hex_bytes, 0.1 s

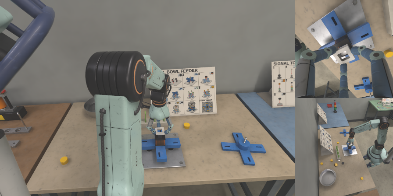R 29 577 612, -1 100 0, 84 1 55, 42, tips 0 -28 146, 22 14 145, -29 16 146. Base. Camera 718, -3 54 84, 100 5 0

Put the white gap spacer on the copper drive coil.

801800826800800820CF9800800800800800800800800800800800800
